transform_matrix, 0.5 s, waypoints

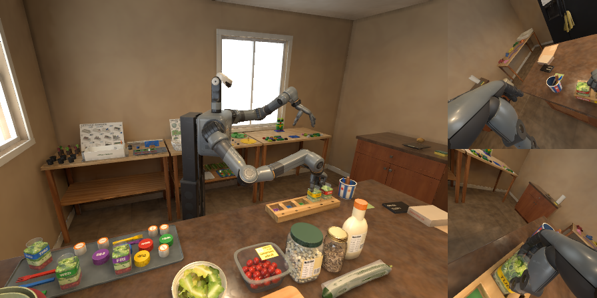R 657 -125 108, -2 1 -100, 62 78 0, 42, tips 17 13 124, 26 71 125, 6 73 125, -14 43 56. L 600 172 409, 0 0 -100, -100 0 0, 96, tips 17 13 122, 29 -106 123, 6 -107 125, -18 -107 121. Base. Camera 345 -1300 701, -18 93 -32, 98 19 1
right matrix: -0.783 0.622 -0.018 0.657 0.622 0.783 0.015 -0.125 0.024 0.000 -1.000 0.108; gripper: 0.042; thumb: 0.017 0.013 0.124; index: 0.026 0.071 0.125; middle: 0.006 0.073 0.125; ring: -0.014 0.043 0.056
left matrix: 0.000 -1.000 -0.001 0.600 -1.000 0.000 -0.001 0.172 0.001 0.001 -1.000 0.409; gripper: 0.096; thumb: 0.017 0.013 0.122; index: 0.029 -0.106 0.123; middle: 0.006 -0.107 0.125; ring: -0.018 -0.107 0.121
base: 0.000 0.000 0.000

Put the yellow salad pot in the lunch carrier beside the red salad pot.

right matrix: -0.755 0.655 -0.024 0.644 0.655 0.755 0.012 -0.141 0.025 -0.007 -1.000 0.152; gripper: 0.058; thumb: 0.017 0.005 0.124; index: 0.027 0.086 0.125; middle: 0.006 0.084 0.125; ring: -0.014 0.042 0.060
left matrix: 0.000 -1.000 0.000 0.600 -1.000 0.000 0.000 0.172 0.000 0.000 -1.000 0.409
